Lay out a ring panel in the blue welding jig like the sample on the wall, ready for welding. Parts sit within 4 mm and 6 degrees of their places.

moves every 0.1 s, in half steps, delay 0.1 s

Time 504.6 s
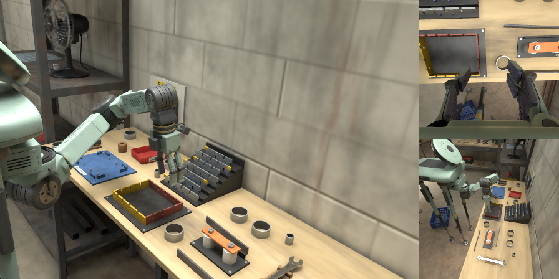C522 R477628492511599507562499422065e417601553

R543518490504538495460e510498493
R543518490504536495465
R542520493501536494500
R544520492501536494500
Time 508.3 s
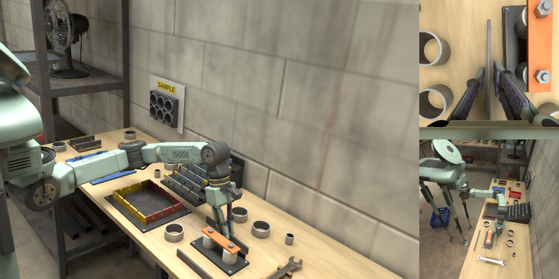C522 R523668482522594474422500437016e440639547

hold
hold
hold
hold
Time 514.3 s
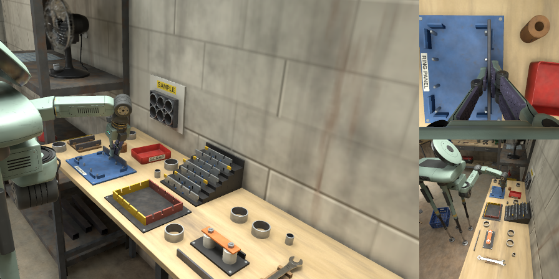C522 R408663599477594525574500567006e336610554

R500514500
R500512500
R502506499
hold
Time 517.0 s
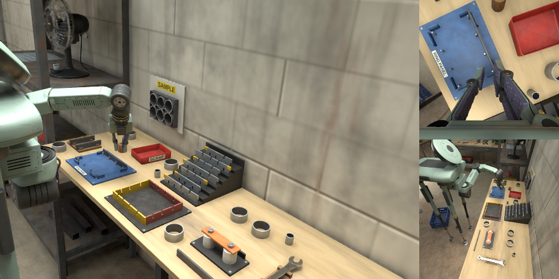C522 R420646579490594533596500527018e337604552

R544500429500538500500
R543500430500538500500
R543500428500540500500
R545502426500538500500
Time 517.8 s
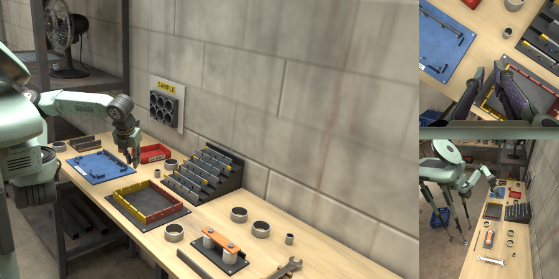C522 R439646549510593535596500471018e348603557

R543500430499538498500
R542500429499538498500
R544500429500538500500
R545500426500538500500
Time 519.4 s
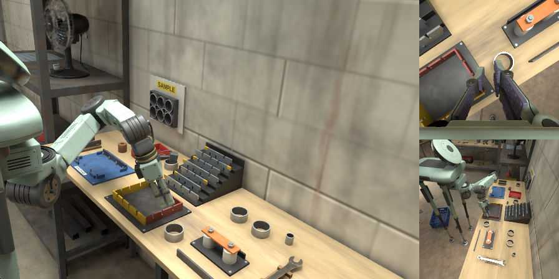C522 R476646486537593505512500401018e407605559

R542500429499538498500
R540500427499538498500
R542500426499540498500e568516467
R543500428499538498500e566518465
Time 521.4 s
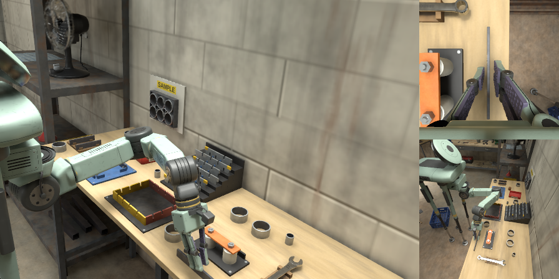C522 R503663440526592471426500433018e448622537

R503518500
R501510502
R500504500
hold
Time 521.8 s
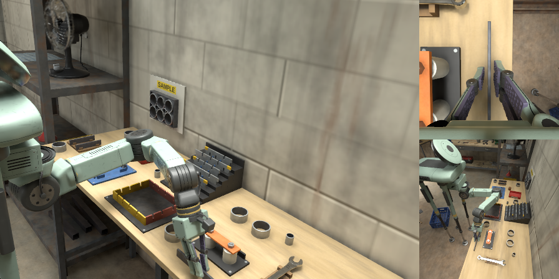C522 R504668440526592471426500433018e448624537

R500500500500500500482
hold
hold
hold
hold
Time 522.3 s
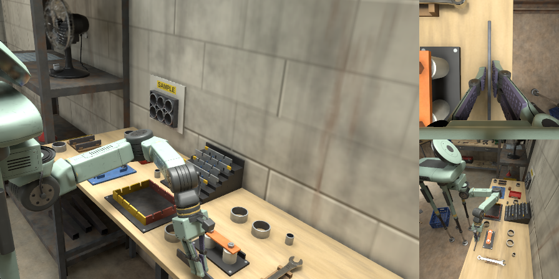C522 R504668440526592471426500433008e448624538

hold
hold
hold
hold
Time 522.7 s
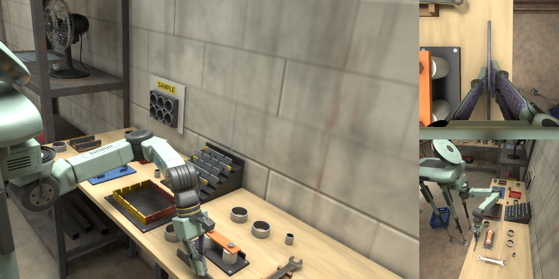C522 R504668440526592471426500433006e448624538

hold
R500476500500496500500
R500452503500490500500
R494430509500480500500
R488422517500470500500e484452502
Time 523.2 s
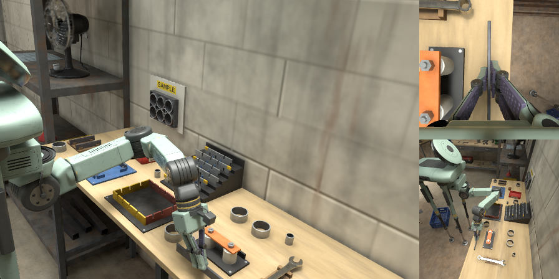C522 R504661440527592472430500429006e448621537

R477428530500464500500e474452509
R468440544502462499500
R460454557500462500500
R457470562500462500500
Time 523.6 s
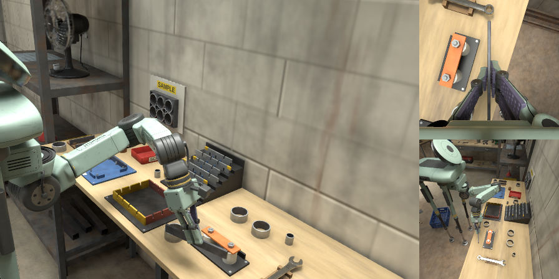C522 R498647448535592481451500413006e442611539

R453486568500462500500
R450494570501462502500
R452498569501464502500e449500538
R452500569501462502500e462520536
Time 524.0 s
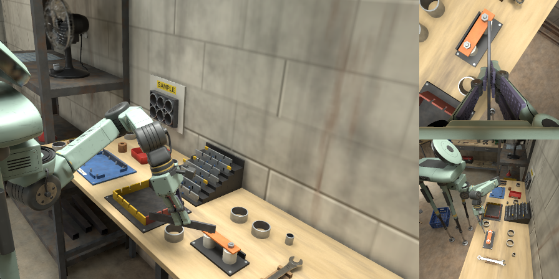C522 R488644462539592491477500403006e429605548

R450500570500462500500e458522537
R449500568500462500500
R449500566500462503500
R448500567500462503500
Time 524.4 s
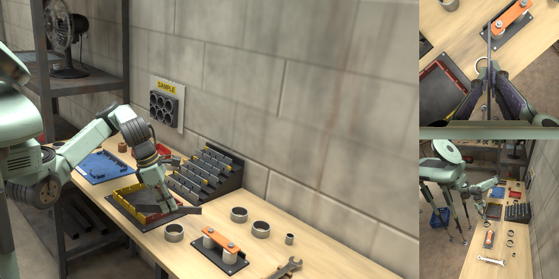C522 R477644477540592502506500400006e419608556

R446500568501462502500
R446500568501464502500
R446500565501464502500
R445500566500462500500e415488513
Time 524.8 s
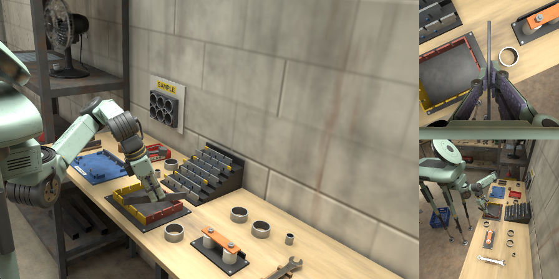C522 R466644492537592513533500406006e403606561

R445500566500462500500e414490509
R444500565501462502500e420500510
R445498564501462502500
R444500565500460500500
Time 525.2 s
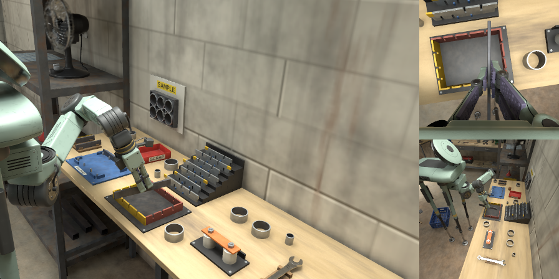C522 R454644505532592523558500418006e386605564

R442498566500460500500
R444500565500462503500e415502493
R445498564500462503500e413498487
R442498563500462500500e402490473
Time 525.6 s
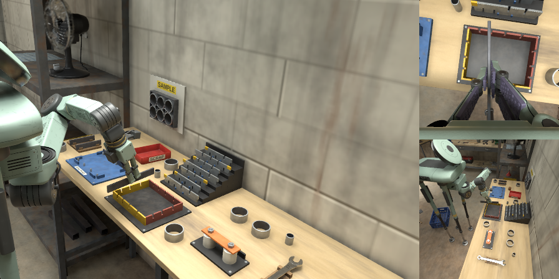C522 R442644520524592530579500438006e367607564

R441498564502462499500e395484463
R442498563501462502500e408492467
R443500560501464502500e422500466
R441500562500462500500e416488451
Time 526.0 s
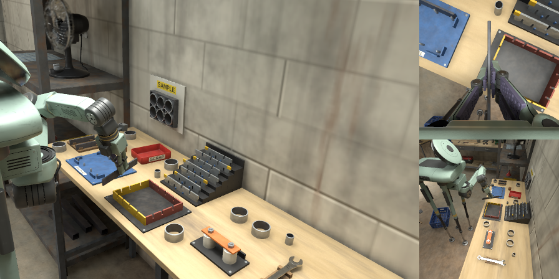C522 R430644533515592536593500463006e347606558

R438498561500462500500e422488449
R440496560500462500500
R442498559501462502500
R440500560501462502500e448492454
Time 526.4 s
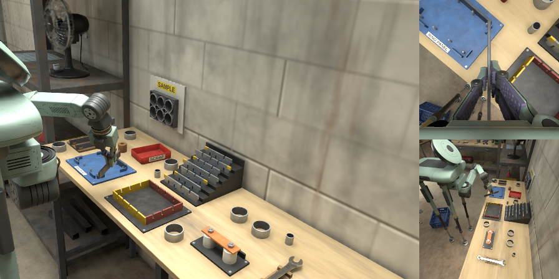C522 R417644546504592538600499490006e330605549

R439498558500462500500e447478440
R439498558502462499500
R439498558503462500500
R439502556501464502500
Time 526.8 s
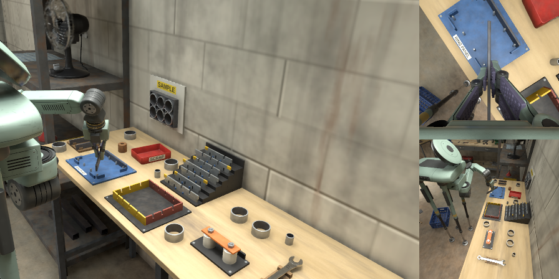C522 R403644559493592538598500519006e319603538

R439506556501462502500
R444514555500462500500
R446530551500462500500
R454546542503464500500
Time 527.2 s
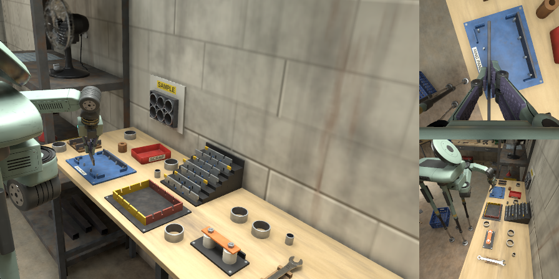C522 R390647571482592534589500546006e314604532

R468560531503464500500
R483562518500468500500
R495542506500480500500
R500514500
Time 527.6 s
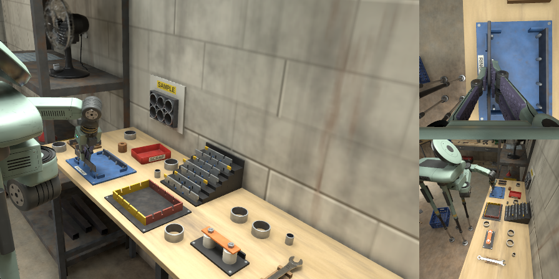C522 R384659577474592529575500566006e313606533

hold
hold
R503506500
R504512502498500501500
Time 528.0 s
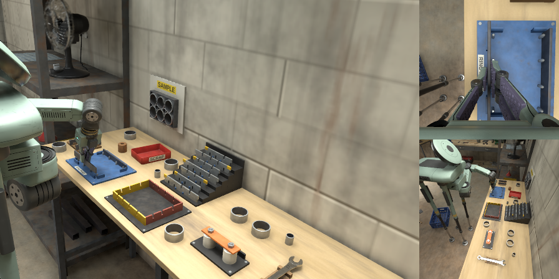C522 R384660577474592529574500567006e314607533

R503514500
R500516500
R500516500
R500514500
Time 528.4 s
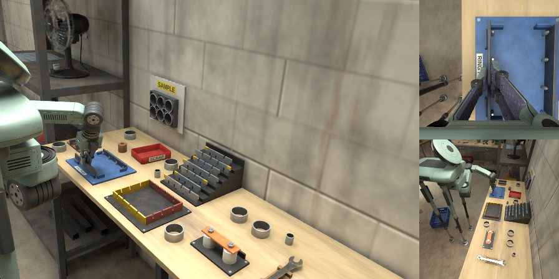C522 R384664578473592528574501567006e314607534

R502512499
R500508497
hold
hold
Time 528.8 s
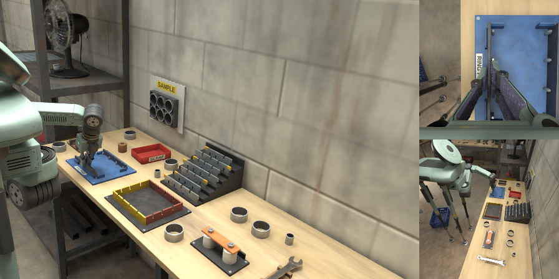C522 R384665578473592529574500567006e314608535

R502502499
hold
R502502499498500497510
R502502499498500497509
R502502499499500498500
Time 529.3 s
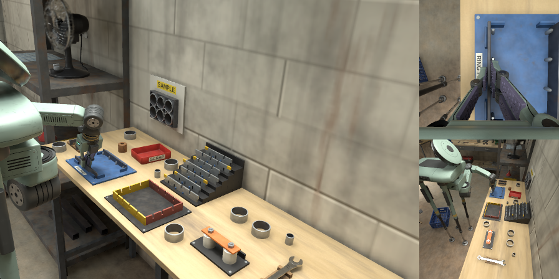C522 R384666577473592529574500567009e314608535

R500500500
hold
hold
hold
R500476500
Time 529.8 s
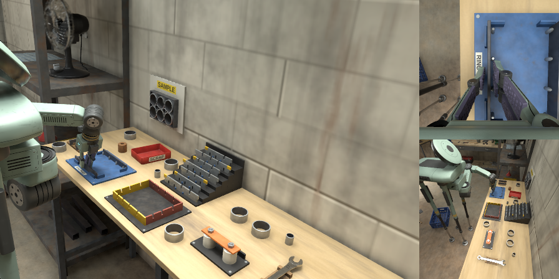C522 R384666577474592529574500567015e314609535

R500452503500502500503e501488494
R496438511501514502500
R491438522502528503500
R485448534505536504500
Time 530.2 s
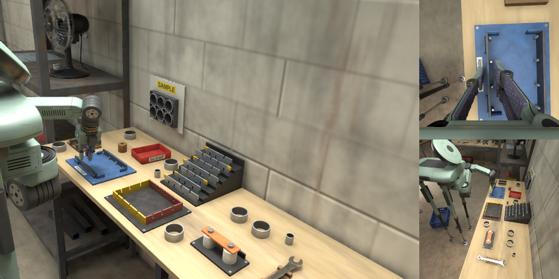C522 R384656579475592531579500562018e313607533

R480458547505538504500
R476470555505538504500
R474480559507538502500
R474490562507538502500
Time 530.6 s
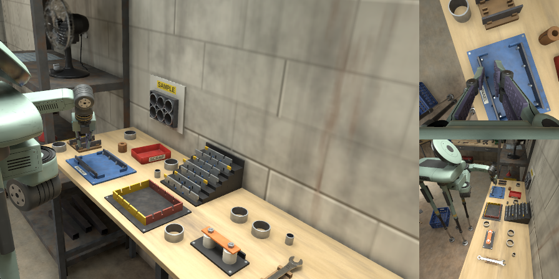C522 R379647589483590540593501538018e309609529

R474494565507540502500
R474498562508540501500
R476500561507538500500
R474500562507538500500
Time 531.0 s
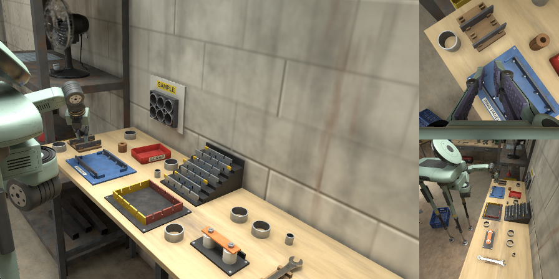C522 R374646603496588548600500509018e305617526

R474500562507538500500
R474500562507538500500
R476500561507538500500
R476500561507540500500
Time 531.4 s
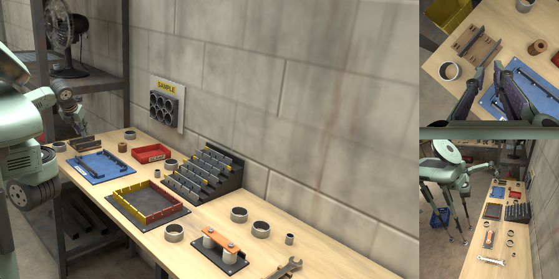C522 R368646616510586551598500481018e302625526

R474500562506540498500
R474504562508538497500
R476508561508538497500
R479514558508538497500
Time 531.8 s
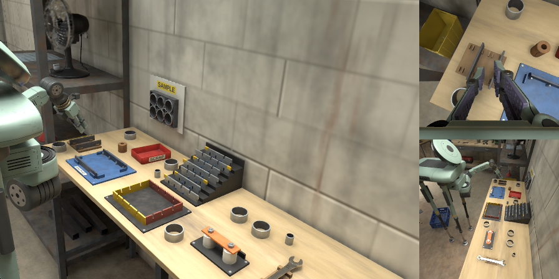C522 R363647630526583549589499454018e303633529

R478522554506538498500
R481536544506538498500
R486544531505534496500
R494532515503522498500
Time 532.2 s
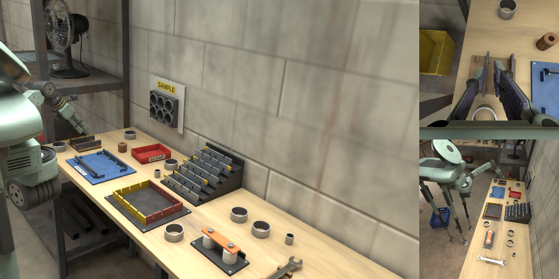C522 R358653640542581542572499431018e307639535

R499512506
hold
hold
R501514502
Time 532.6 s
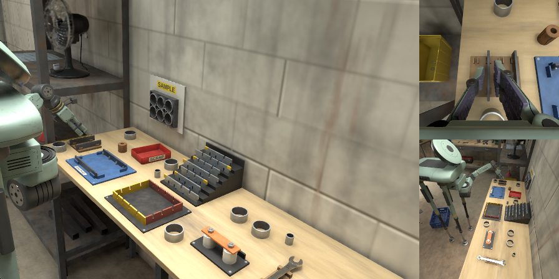C522 R358656642545580540567500426018e309642537

R502528503
R504532505
R504530505
R504526505
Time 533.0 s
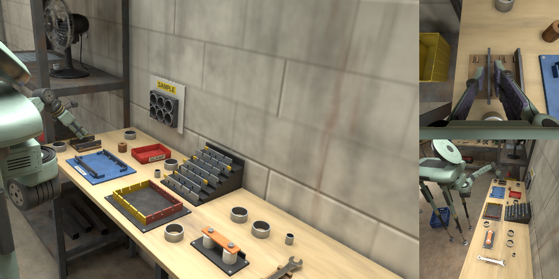C522 R358661643545580540567500426018e309645537

R502520503
hold
hold
R500500500500500500482
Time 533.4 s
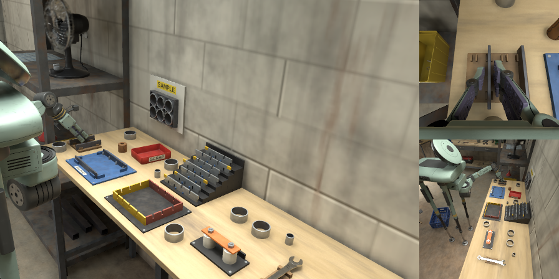C522 R359664643545580540567500426018e309647537

hold
hold
hold
hold
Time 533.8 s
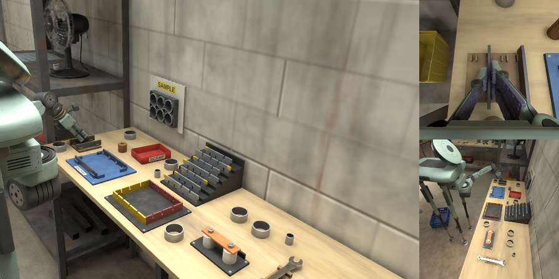C522 R359664643545580540567500426006e309647537

hold
hold
hold
R502476499
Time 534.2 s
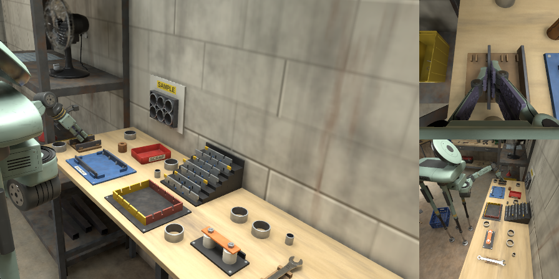C522 R359664643545580540567500426005e309647537

R500450497
R504422489
R512416479
R529432448
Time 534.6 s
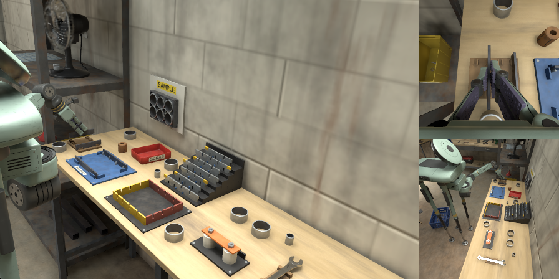C522 R360653642545580540567500426005e309642538

R543466420
R551488404
R553502400
R553518403
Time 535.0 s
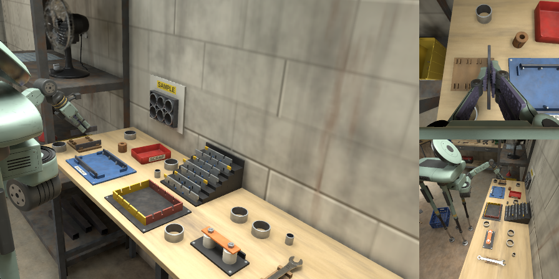C522 R369646625544580541568501426005e304639531

R550532410e478536461
R542546426
R528550447
R516534471
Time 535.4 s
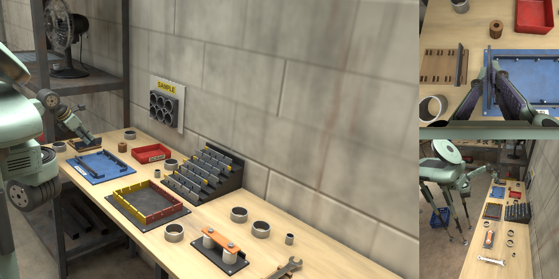C522 R378653607544580541567500426005e299645522

R507514490
hold
hold
R498506501
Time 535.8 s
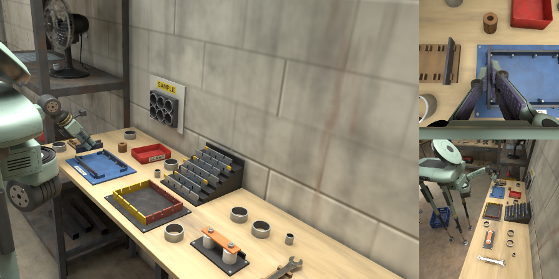C522 R380656605545580540567500426005e298648520

R498514501
R498518501
R500516500
R500518500
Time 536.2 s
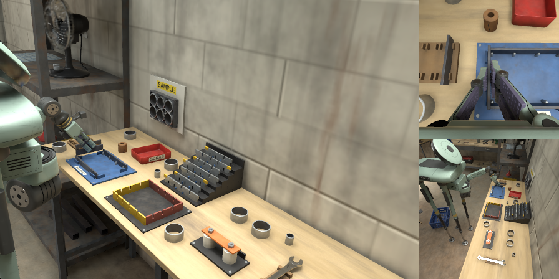C522 R379659605545580540567500426005e298650520

R500520500
R500518500
R500516500
R500512500
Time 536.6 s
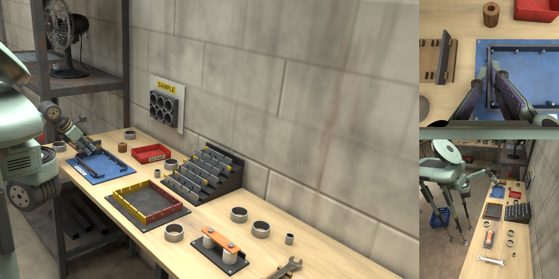C522 R380663605545580540567500426005e298652519

R500508500
hold
hold
R500502500500500500510
R500502500500500500509
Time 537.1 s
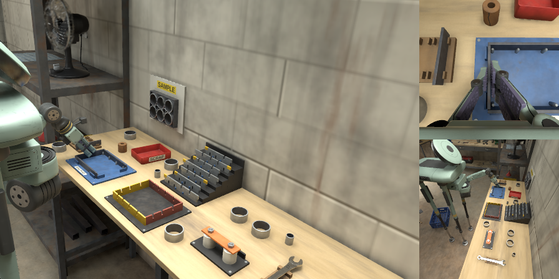C522 R380665605545580540567500426005e298653518

hold
hold
hold
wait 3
R500480500
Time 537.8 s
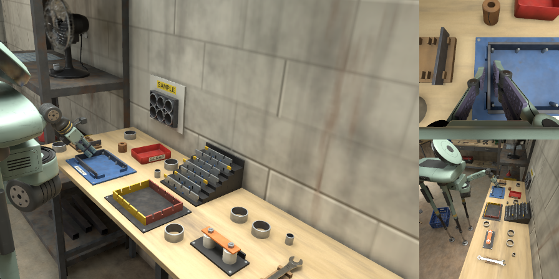C522 R380665605545580540567500426015e298654518

R500460500498500501503
R497440510498500501503
R491430524498500504500
R479438548496500505500
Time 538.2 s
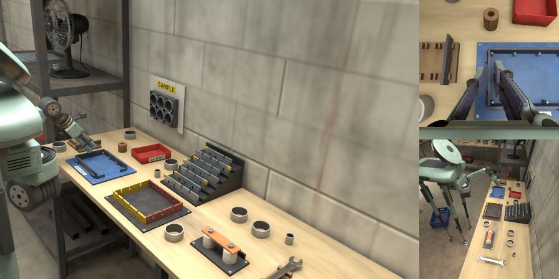C522 R379657606544580540567500426018e299648521

R472458569495500504500
R466486585497500502500
R467510582498500504500
R472534566498500504500
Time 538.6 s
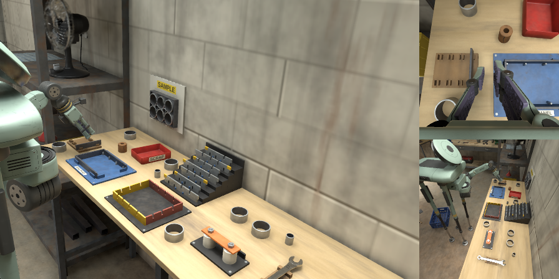C522 R374648619542583537567499426018e304639530

R483548540498498504500
R492536519
hold
R498500501501500502500
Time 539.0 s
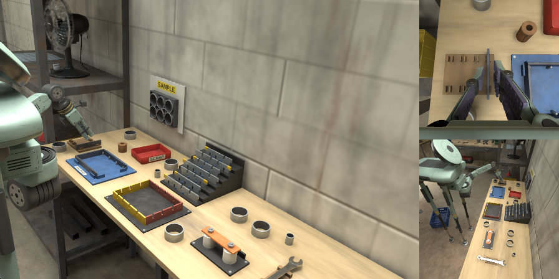C522 R370656629540584536567499426018e307640534

hold
hold
R501516502
R502530503
